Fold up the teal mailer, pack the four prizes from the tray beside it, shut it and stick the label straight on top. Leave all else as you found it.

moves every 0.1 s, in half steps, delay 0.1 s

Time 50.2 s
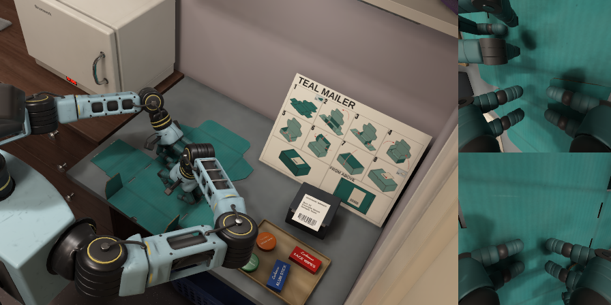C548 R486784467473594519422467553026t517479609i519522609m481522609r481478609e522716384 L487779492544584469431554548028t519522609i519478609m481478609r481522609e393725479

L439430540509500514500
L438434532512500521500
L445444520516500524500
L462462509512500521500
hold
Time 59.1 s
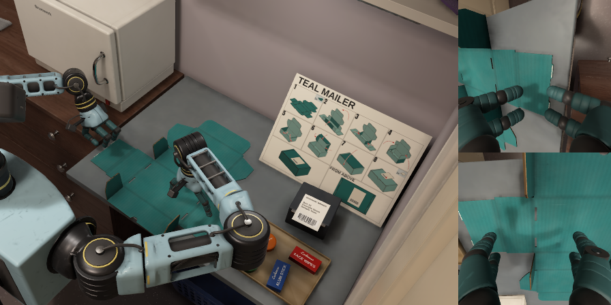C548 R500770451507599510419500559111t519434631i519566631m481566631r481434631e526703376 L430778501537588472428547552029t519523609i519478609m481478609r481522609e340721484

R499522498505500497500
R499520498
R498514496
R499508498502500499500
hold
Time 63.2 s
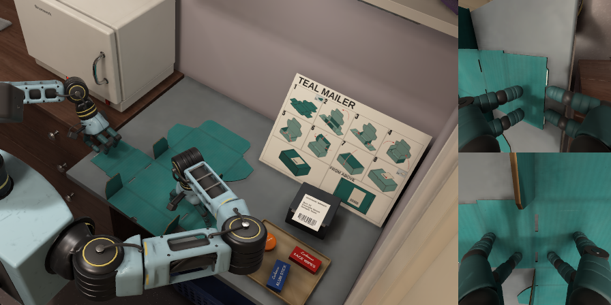C548 R500781451509599512419500559111t518433631i519566631m481528631r481472631e526708377 L431784500538588473429547552028t519522609i519478609m481478609r481522609e342724484

Rt501506503 L507490497
L507484497
L507478497t500498500
L507474497
L507478497
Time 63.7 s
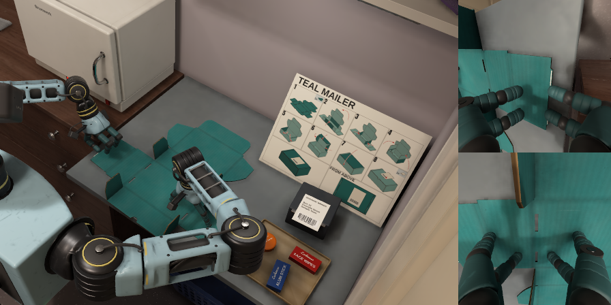C548 R500781451508599512419500559111t519433631i519566632m481528631r481472631e526708377 L431782499538588472429547552030t519524610i519478609m481478609r481522609e342723484

L507484497t499497499
Lt499496499
hold
hold
Lt500496499
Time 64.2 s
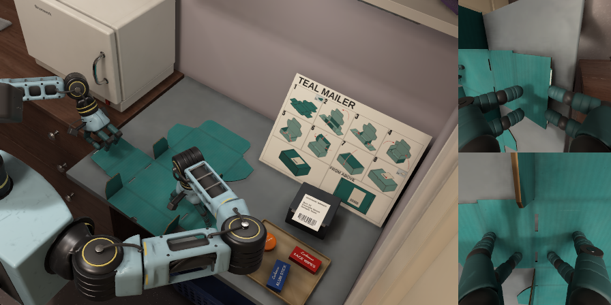C548 R500781451508599512419500559111t519433631i519566632m481528631r481472631e526708377 L431780499538588472429547552029t518523610i519478609m481478609r481522609e342722484

Lt500498499
L504492498t501501500
L505482497
L506470495
L510460493t500501500
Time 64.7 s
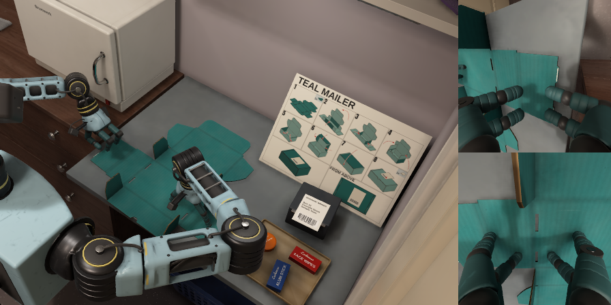C548 R500781451508599512419500559111t519433632i519566632m481528631r481472631e526708377 L432778499538588472429547552027t519521609i519478609m481478609r481522609e342722484

L514454491
L519448489
L524446484
L526446481
L533444477
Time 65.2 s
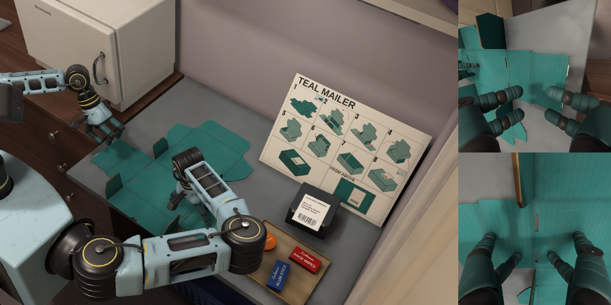C548 R500781451508599512419500559111t519433632i519566632m481528631r481472631e526708377 L435768497538588473429547552028t519522609i519478609m481478609r481522609e343719486

L540444472
L547444469
L552450464e540482514
L556456460
L558464459499500498500
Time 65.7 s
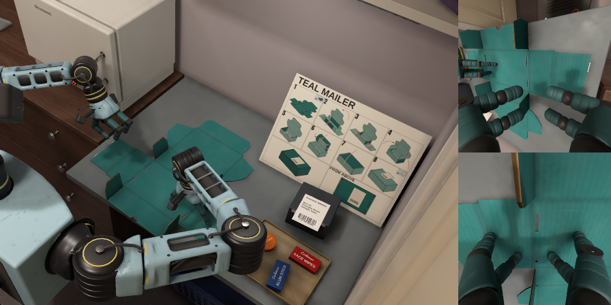C548 R500781451508599512419500559111t519433632i519566632m481528631r481472631e526708377 L444757491538588473429547552028t519522609i519478609m481478609r481522609e350716488

L562472457496500495500
L563482455494500492500
L563492456493500490500
L560502458492500488500
L546506467
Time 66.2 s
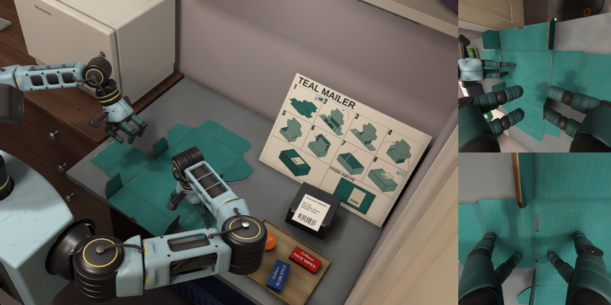C548 R500781451508599512419500559111t519433632i519566632m481528631r481472631e526708377 L456753482541586470431551551028t519522609i519478609m481478609r481522609e359717489

L528506480
hold
L504502498499500498500
L502500499
hold
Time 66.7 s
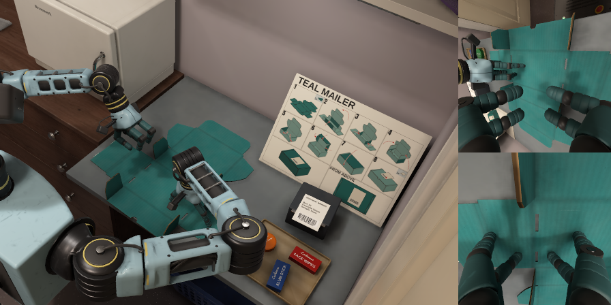C548 R500781451508599512419500559111t519433632i519566632m481528631r481472631e526708377 L460754478544584468432554550028t519522609i519478609m481478609r481522609e361718489

hold
hold
L504502503
hold
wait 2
L497504504
